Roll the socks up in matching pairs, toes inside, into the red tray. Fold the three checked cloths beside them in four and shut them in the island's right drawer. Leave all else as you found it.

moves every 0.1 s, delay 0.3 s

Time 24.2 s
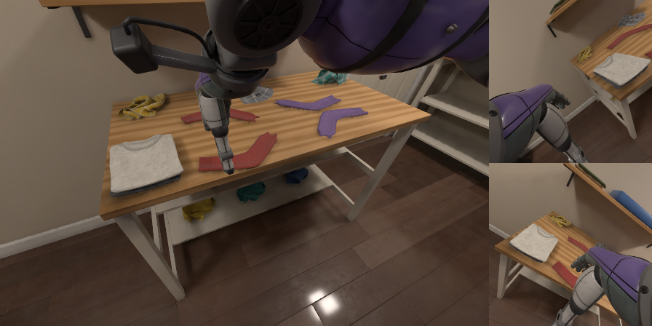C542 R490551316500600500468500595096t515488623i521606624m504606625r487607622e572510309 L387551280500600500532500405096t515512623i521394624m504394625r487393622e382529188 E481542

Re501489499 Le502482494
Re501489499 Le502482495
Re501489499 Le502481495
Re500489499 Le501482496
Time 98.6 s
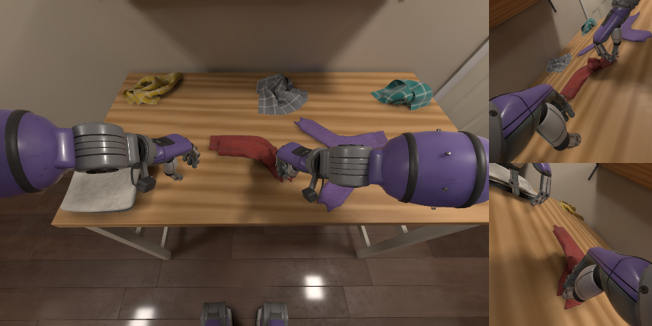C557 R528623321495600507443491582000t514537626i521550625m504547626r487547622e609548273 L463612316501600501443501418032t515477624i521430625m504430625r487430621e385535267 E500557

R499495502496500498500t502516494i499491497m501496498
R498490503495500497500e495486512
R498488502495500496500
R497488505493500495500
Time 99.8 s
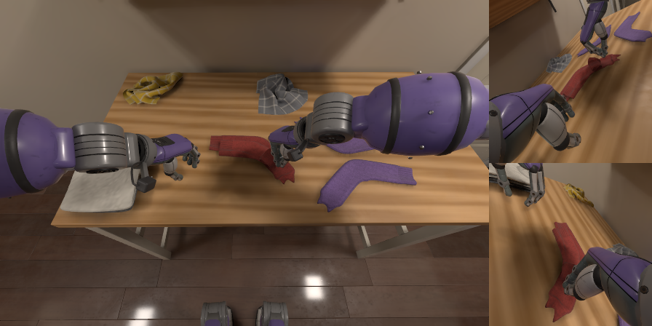C557 R525614325512598482445522580000t515543624i522552626m504548625r487549622e597535288 L463612316500600501443501418032t515477624i521430625m504430625r487430621e385535267 E500557

R491497512490500493500t500502499i500496499e471493518
R491497512491500493500
R493498511492500494500i500497499
R495499507494500496500m499501500
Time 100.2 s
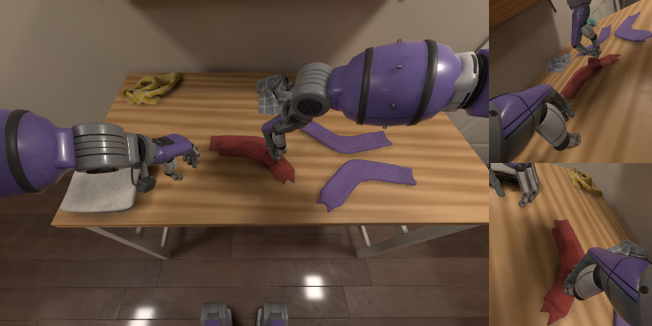C557 R522612329522592468448539576000t515544624i521553626m504549625r487551622e586532296 L463612316500600501443501418032t515477624i521430625m504430625r487430621e385535267 E500557

hold
hold
hold
hold
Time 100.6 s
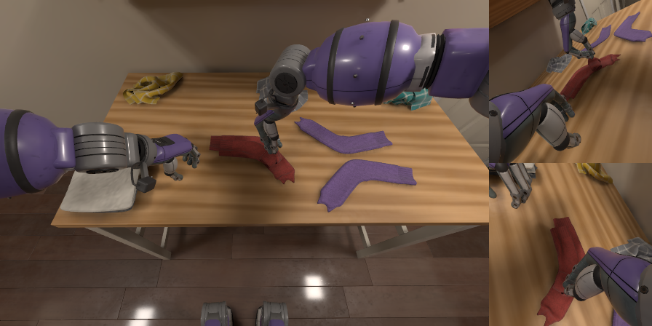C557 R520611332529586458451551571000t515544624i522552626m504549625r487551622e579532299 L463612316500600501443501418032t515477624i521430625m504430625r487430621e385535266 E500557

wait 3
Rt500501499m501500500
hold
Rt500502499
R501500499501500501500t500502499i500498499
R504502495506500504500t500496500i500503500m500505501r500505500
R508503491510500507500t500486501i500512501m500514501r500511500
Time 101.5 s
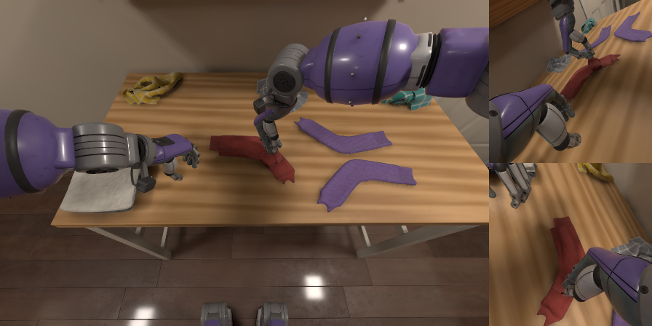C557 R520611332529586459451550571000t515543623i522552626m504549625r487551622e579532299 L463612316501600501443501418032t515477624i521430625m504430625r487430621e385535267 E500557

R510504488512500508500t500481501i500513500m500517501r500515500
R509504488512500509500i500515500m500513500r500509499
R509504487512500509500i500508500r500508500
R509504488512500509500i499504500
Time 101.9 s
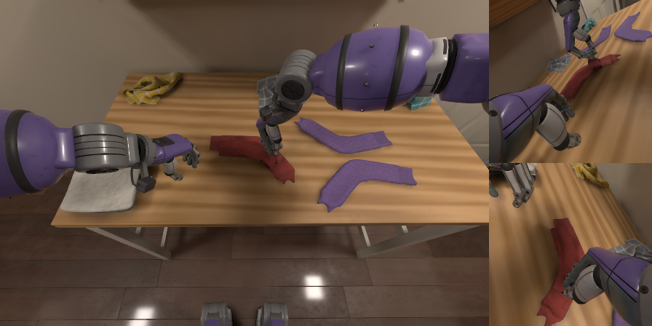C557 R522612330523592467448540576010t515535624i522559627m504559625r487559622e588532295 L463612316501600501443501418032t515477624i521430625m504430625r487430621e385535267 E500557

R509505488512500508500m500501500
R508506488512500508500i500500499r500501500
R506508492509500507500t500501500i500499499
R503511495506500505500e510510488
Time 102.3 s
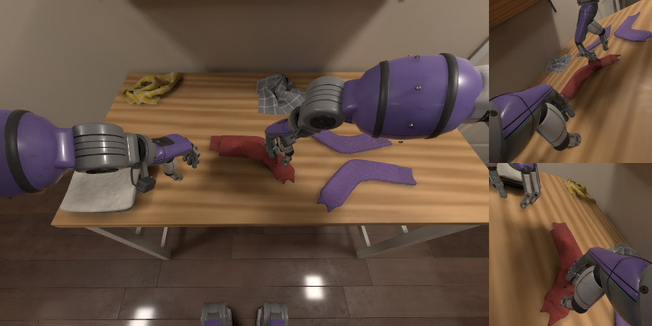C557 R525614326511598485444519581030t515524624i521570626m504568625r487569622e600536286 L463612316501600501443501418032t515477624i521430625m504430625r487430621e385535266 E500557

R502513497505500504500e505510492
R502514498505500503500
R502513498
R500511499
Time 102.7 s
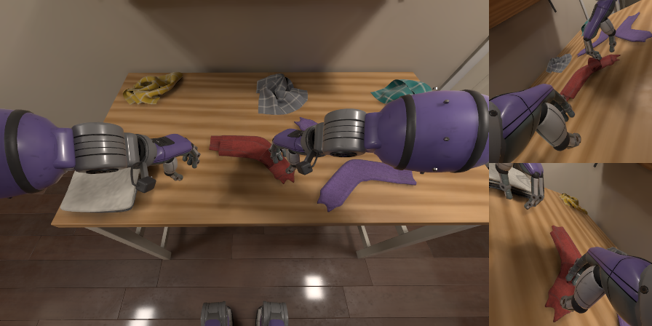C557 R527617323502600497443504582029t515524624i521569625m504569625r487569622e606540280 L463612316501600501443501418032t515477624i521430625m504430625r487430621e385535267 E500557

R499510500
R499509500
R500506500
R501504500500500500500
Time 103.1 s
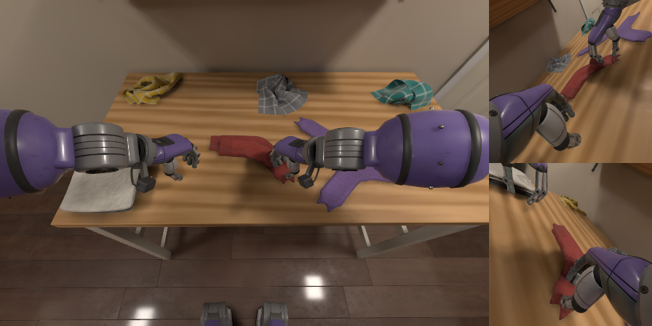C557 R527622323500600500443500582029t515525624i521569625m504569625r487569622e606544278 L463612316501600501443501418032t515477624i521430625m504430625r487430621e385535267 E500557

Rm500502501
hold
Rt500503500i500498500m500499501r500496500
R500503500t500505500i500496500m500497501r500495500
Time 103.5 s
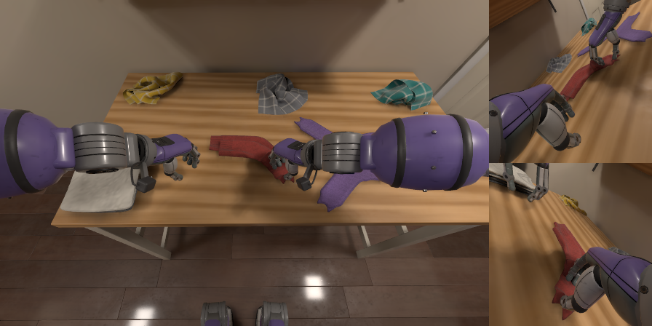C557 R527624323499600501443499582028t515525624i521568625m504567625r487569622e606545278 L463612316501600501443501418032t515477624i521430625m504430625r487430621e385535267 E500557

Rm500496501r500495500
R500503501t500505500i500496500m500496500r500494500
R500503501t500504500i500496500m500495500r500495500
R500503501t500504500i500496500m500495500r500494500
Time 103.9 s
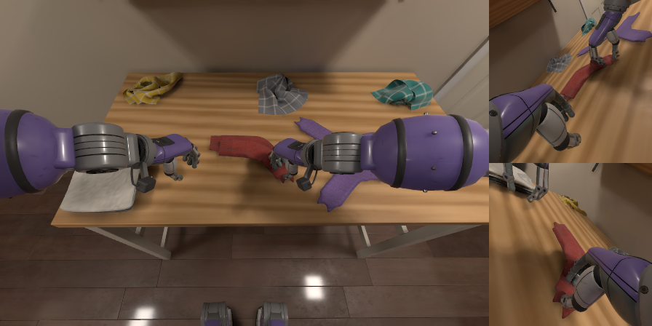C557 R527624323499600501443499582022t515528624i521565625m504564625r487564622e606545278 L463612316501600501443501418032t515477624i521430625m504430625r487430621e385535267 E500557

R500503501t500505500i500495500m500496500r500494500
R500503501t500505500i500495500m500495500r500494500
R500504501t500505500i500495500m500496500r500494500
R500504501t501505500i500494500m500496500r500494500
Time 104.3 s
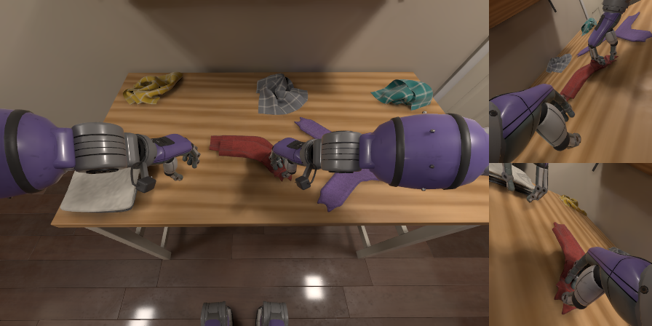C557 R526624324499600501443499582013t515532624i521561625m504558625r487557622e605545279 L463612316501600501443501418032t515477624i521430625m504430625r487430621e385535267 E500557

Rt501506500i500494500m500496500r500494500
Rt500506500i500493500m500496501
Rt500506500i500493499m500495500
R501504499t500508499i500492498m500494500
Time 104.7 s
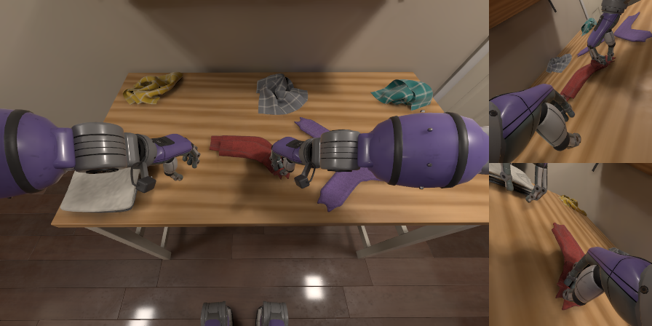C557 R526623324499600501443499582002t515538625i521555626m504553625r487549622e605545279 L463612316501600501443501418032t515477624i521430625m504430625r487430621e385535267 E500557

Rt501509497i499493498m500497499
Rt502518494i498488496m500495497
Rt503527490i498484494m501493496
Rt503528489i498483493
Rm501492496
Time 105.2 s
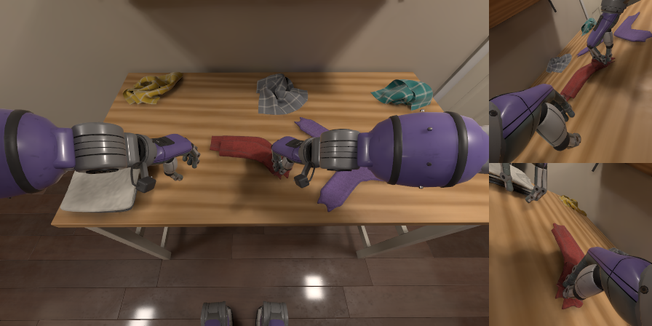C557 R526623324499600501443499582000t515538626i522552626m504550626r487547622e605545279 L463612316501600501443501418032t515477624i521430625m504430625r487430621e385535267 E500557

Ri495487494
hold
R501500500499500499500
R501496500498500498500i495490495
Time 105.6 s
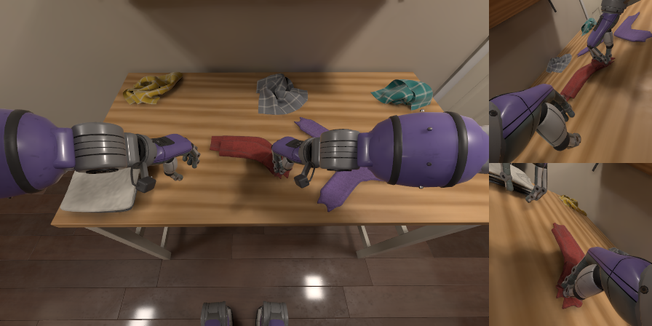C557 R526623324499600501443499582000t515540626i525548625m505550626r487547622e605545279 L463612316501600501443501418032t515477624i521430625m504430625r487430621e385535267 E500557

R500493500497500498500
R499491501497500498500
R498490503496500498500i494489495
R497490504495500497500e491485512
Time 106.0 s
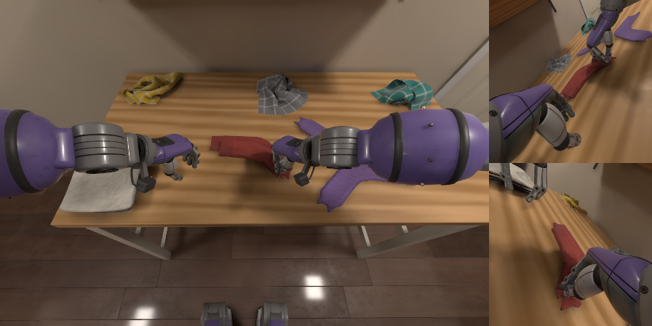C557 R526622324502600499443502582000t515540625i525548625m505550626r487547622e604543280 L463612316501600501443501418032t515477624i521430625m504430625r487430621e385535266 E500557

R497491505494500496500e490484513
R497492504494500496500i498486494
R498495502i499485494
hold
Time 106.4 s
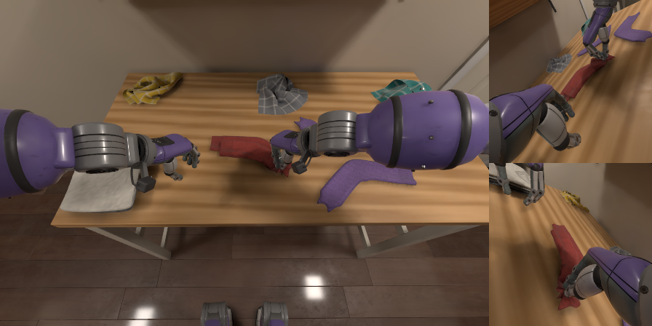C557 R525618325506600492444510582000t513541625i520550626m504551626r487547622e601538284 L463612316501600501443501418032t515477624i521430625m504430625r487430621e385535267 E500557

hold
hold
hold
hold
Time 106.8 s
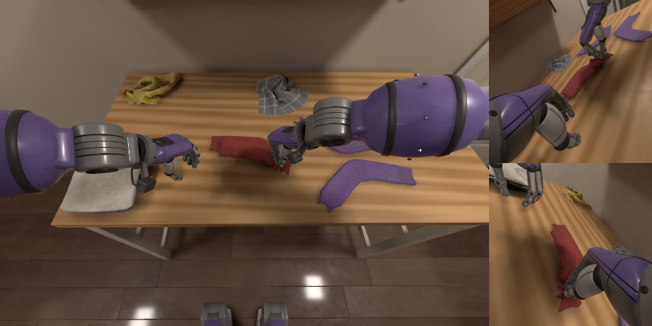C557 R525617326508599489444513582000t513541625i518550625m505551627r487547622e600536286 L463612316501600501443501418032t515477624i521430625m504430625r487430621e385535267 E500557

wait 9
R498497504496500497500
R496495507492500494500
R494493509491500493500
R494493508491500494500
R494493508491500494500
R495493508491500494500
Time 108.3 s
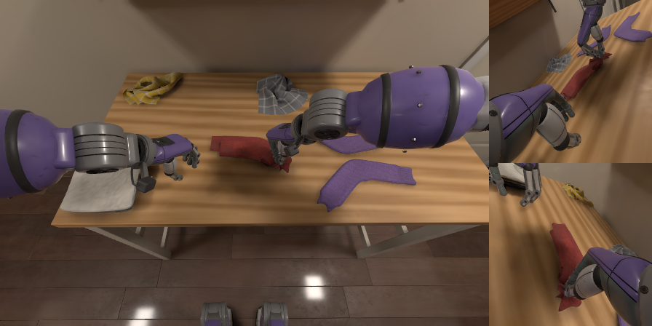C557 R524615327513597482445522580000t513541625i518550625m505551627r487547622e595533290 L463612316501600501443501418032t515477624i521430625m504430625r487430621e385535267 E500557

R495495508492500494500
R494497509492500494500
R493498509493500495500
R493498509494500495500
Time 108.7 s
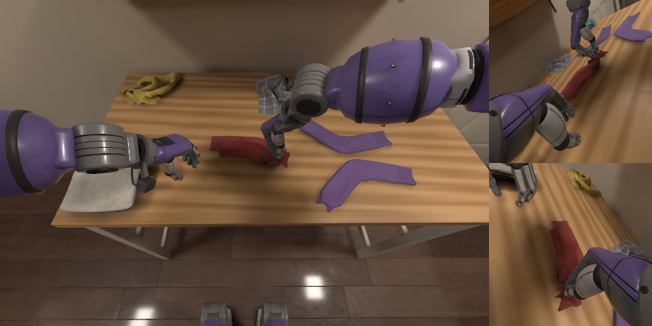C557 R522612330521593469448537577000t513541625i518550625m505551627r487547622e587531296 L463612316500600501443501418032t515477624i521430625m504430625r487430621e385535267 E500557

R494498509494500495500
R494499509493500495500
R494499509493500496500e476500509
R493499509494499496500
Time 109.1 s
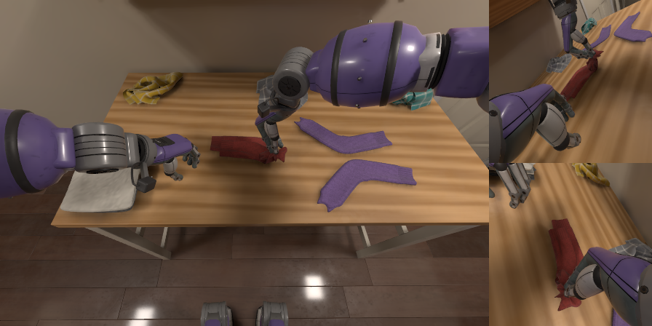C557 R520611334528587460451549572000t513541625i518550625m505551627r487547622e578531300 L463612316500600501443501418032t515477624i521430625m504430625r487430621e385535267 E500557

R494499509495499496500
R494501508496499496500
R495502508496498497500
R494503507496498497500
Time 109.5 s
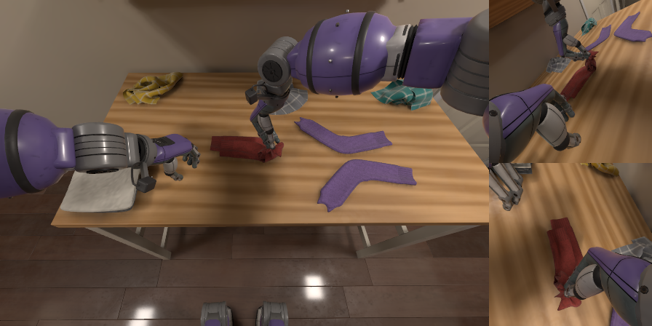C557 R517610337534581452454558567000t513541625i518550625m505551627r487547622e568531303 L463612316500600501443501418032t515477624i521430625m504430625r487430621e385535267 E500557

R495503508496498497500
R494502508497498497500
R494502508497498497500
R495502507497499498500
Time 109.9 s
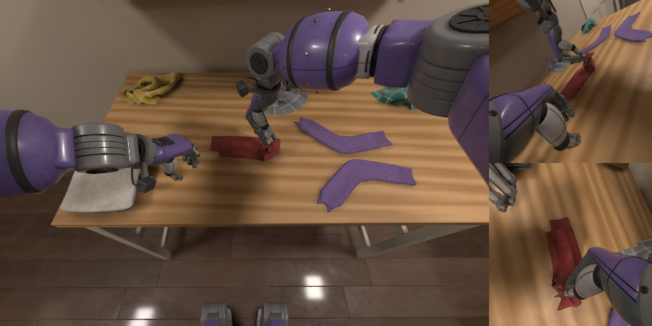C557 R515611340538576448455565562000t513541625i518550625m505551627r487547622e560534305 L463612316500600501443501418032t515477624i521430625m504430625r487430621e385535267 E500557

R497501504498499499500
hold
R500500500
hold
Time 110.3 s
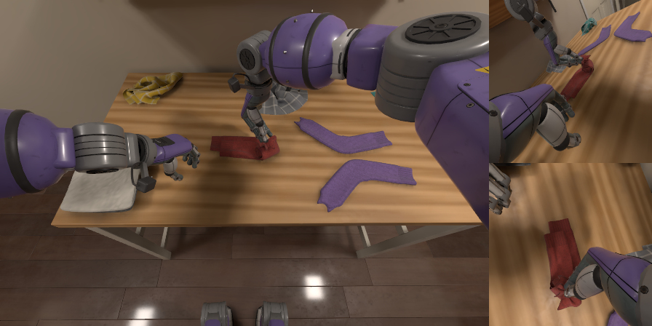C557 R513612343542572445456569558000t513541625i518550625m505551627r487547622e552536305 L463612316500600501443501418032t515477624i521430625m504430625r487430621e385535267 E500557

hold
R497502501500497500500
R495503503500494500500
R493503503501493501500
R494502503501493501500
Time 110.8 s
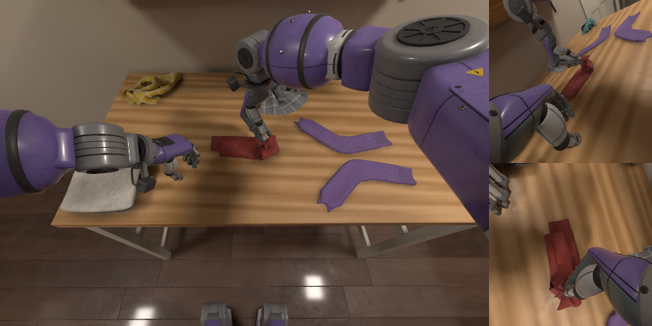C557 R513612343543572446456569557000t513541625i518550625m505551627r487547622e551537305 L463612316501600501443501418032t515477624i521430625m504430625r487430621e385535267 E500557

R493502503501493501500
R493502503501493501500
R494503503501493501500
R494503503501493501500
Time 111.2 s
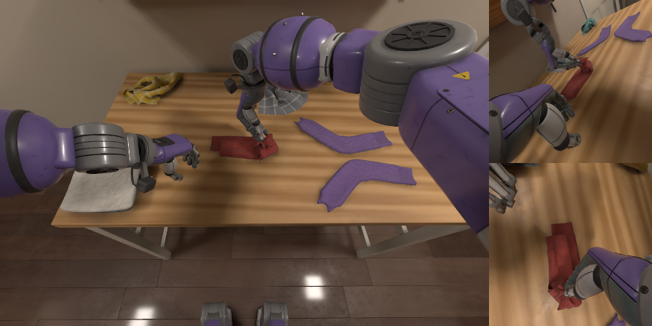C557 R510613345547573451449568553000t513541625i518550625m505551627r487547622e548538305 L463612316501600501443501418032t515477624i521430625m504430625r487430621e385535267 E500557

R493504502501492501500
R493505501502492502500
R493506501502492503500
R493505501502492503500
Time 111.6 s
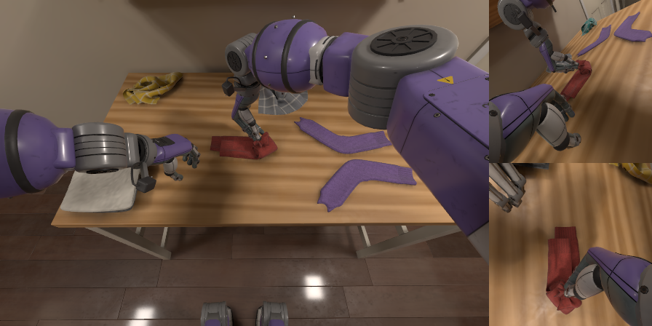C557 R508614346551575457443567548000t513541625i518550625m505551627r487547622e545539305 L463612316501600501443501418032t515477624i521430625m504430625r487430621e385535267 E500557

R492505500502492502500
R493506500502493502500
R494506500501493503500
R496505500501494503500
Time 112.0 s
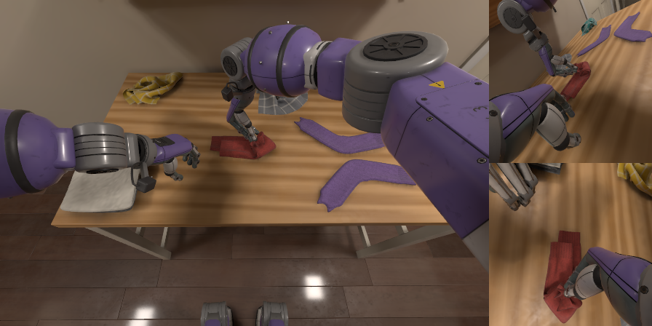C557 R505617347553577465436563543000t513541625i518550625m505551627r487547622e544541304 L463612316501600501443501418032t515477624i521430625m504430625r487430621e385535267 E500557

R496505500501495502500
R497505500501496502500
Re500498500
R500501500
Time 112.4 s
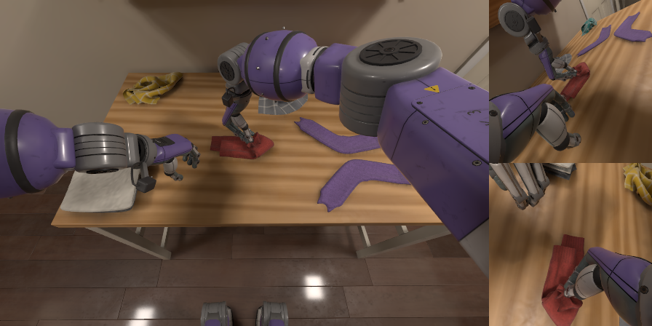C557 R503619347553580472429560538000t513541625i518550625m505551627r487547622e544542304 L463612316501600501443501418032t515477624i521430625m504430625r487430621e385535267 E500557

hold
hold
hold
R502501499
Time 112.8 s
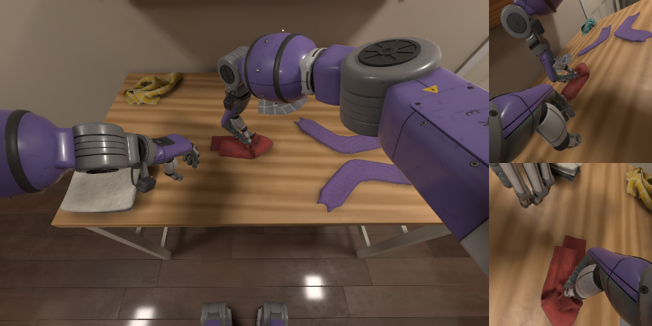C557 R502620347553581474428559536000t513541625i518550625m505551627r487547622e544542304 L463612316501600501443501418032t515477624i521430625m504430625r487430621e385535267 E500557

R504502498
R505503498
R506502498
R506502498
R505502498
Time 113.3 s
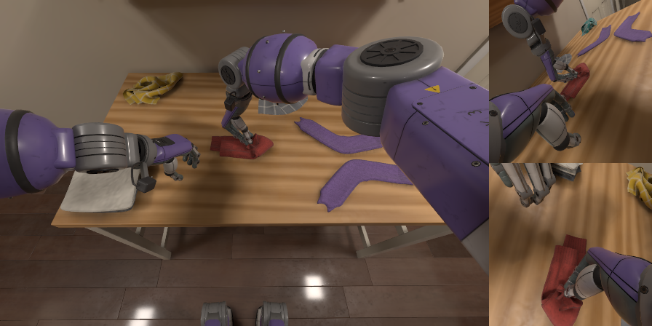C557 R503620347553581474428559536000t513541625i518550625m505551627r487547622e545542304 L463612316501600501443501418032t515477624i521430625m504430625r487430621e385535267 E500557

R503502499
hold
hold
hold
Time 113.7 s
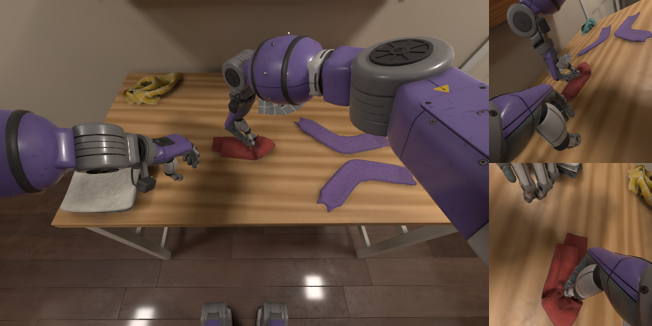C557 R505621346553581474428559536000t513541625i518550625m505551627r487547622e548542304 L463612316501600501443501418032t515477624i521430625m504430625r487430621e385535267 E500557

R498499501t504523491i501487495m500493496r500501500
R496498502t503511495i502496498m500499497r500506500
R495497502501499501500t502497499i502507501m500507499r500512500
R495498502t502492499i502507499m500509499
R497498502501500501500t502491499i502514500m500509500r500508500
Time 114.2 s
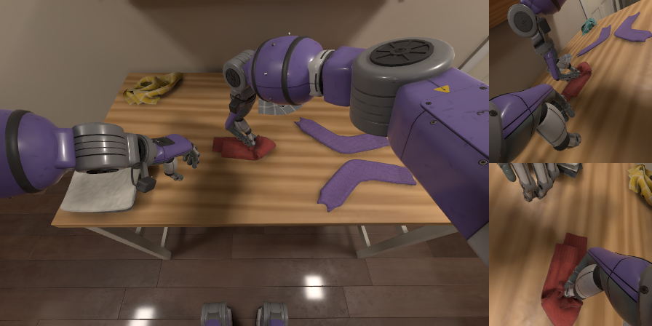C557 R504621346553581473428559536000t513541625i518550625m504552626r487549622e547542304 L463612316501600501443501418032t515477624i521430625m504430625r487430621e385535267 E500557

Rt501494500i501512500m500504500
Ri501505500
Ri500499500
hold
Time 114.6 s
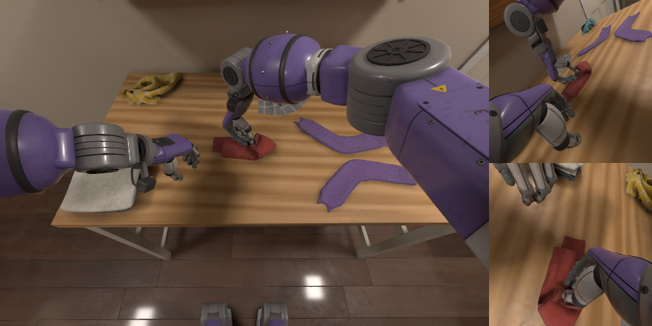C557 R503620347552582475427558536014t515532624i521562626m504561625r487561622e546541304 L463612316501600501443501418032t515477624i521430625m504430625r487430621e385535267 E500557

Rt500501500
R497499501501500502500
R494498502502500504500
R493496502502500505500
R493496502502500505500
R493496502502500505500
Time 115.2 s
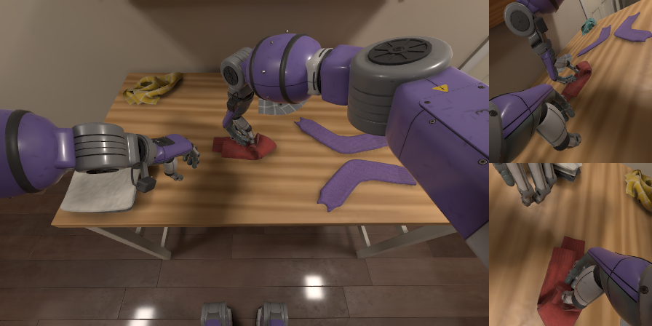C557 R502620347550583476426556537014t515533624i521561626m504561625r487561622e547541304 L463612316501600501443501418032t515477624i521430625m504430625r487430621e385535267 E500557

R493497502503500505500
R497494501504500508500
R502489500505500511500
R505486499506500512500
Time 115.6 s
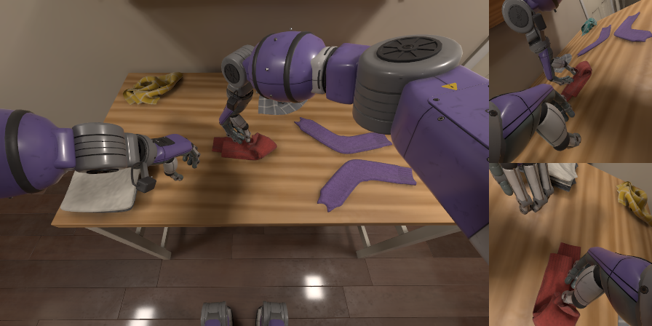C557 R499619348544587478422549538013t515533624i521561626m504561625r487561622e549541305 L463612316501600501443501418032t515477624i521430625m504430625r487430621e385535267 E500557

R505486498506500512500e535491496
R504486497506500513500
R504487497505500513500
R505486498506500512500
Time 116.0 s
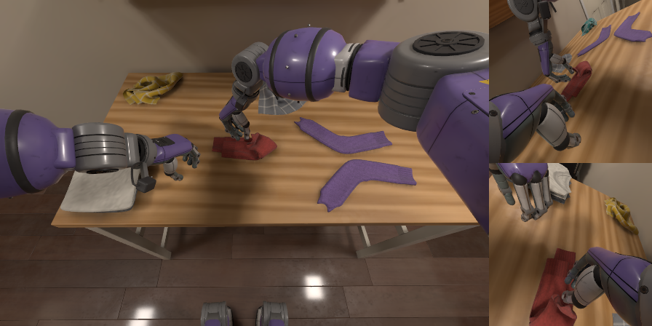C557 R499614348531594486416534542013t515533624i521561626m504561625r487561622e563538304 L463612316501600501443501418032t515477624i521430625m504430625r487430621e385535267 E500557

R506487498506500512500
R509490496506501513500
R514495494506501513500
R518498493506501513500
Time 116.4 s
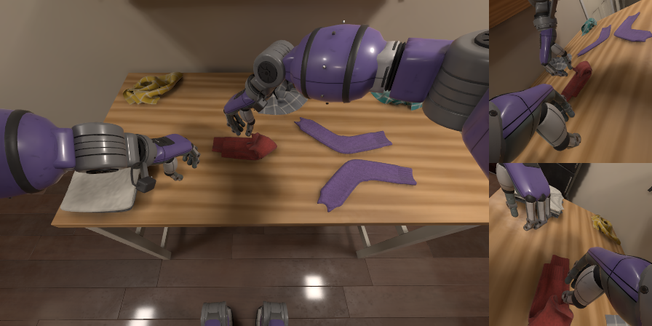C557 R500609348513599494411515544013t515533624i521561626m504561625r487561622e576537300 L463612316501600501443501418032t515477624i521430625m504430625r487430621e385535266 E500557

R518498493506501513500
R517499493506501513500
R517499493506500513500
R518499492506500513500e527508477
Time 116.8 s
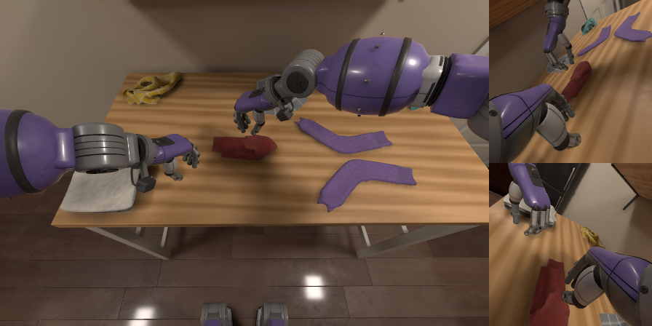C557 R505606346494600503411494545013t515533624i521561626m504561625r487561622e590541293 L463612316501600501443501418032t515477624i521430625m504430625r487430621e385535267 E500557

R517499492506501512500
R517499493506501513500
R517498493506501513500
R512500495505501509500
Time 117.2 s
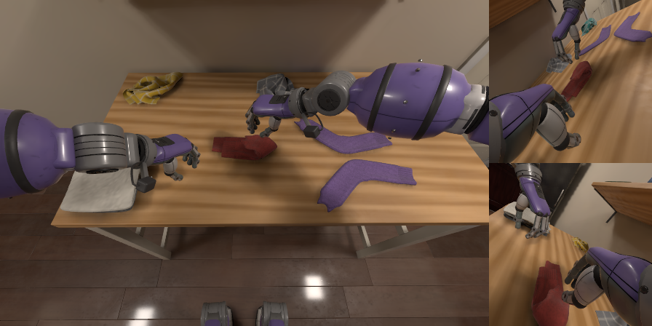C557 R512605343477596512414473544013t515533624i521561626m504561625r487561622e601544283 L463612316501600500443501418032t515477624i521430625m504430625r487430621e385535266 E500557

R506500498
hold
hold
R498503501498500498500t500498500i500502500m500502500r500502500
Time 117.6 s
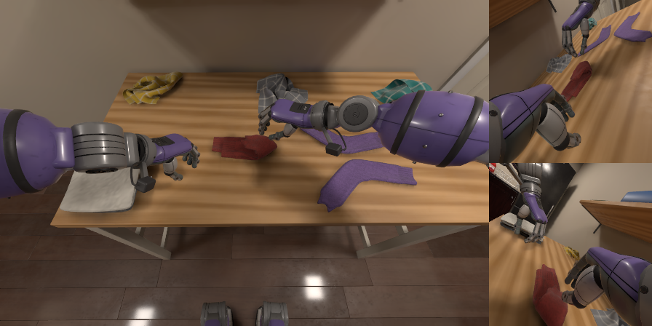C557 R517604341463591520420458543013t515533624i521561626m504561625r487561622e607550275 L463612316501600501443501418032t515477624i521430625m504430625r487430621e385535266 E500557

R498504502497501497500t500492500i500507500m500508500r500508500
R497504503498502496500t500487500i500512500m500513500r500513500
R497504502498502495500t500484500i500516500m500515500r501511500
R497504502497501495500t500483500i500517500m500517500r500515500
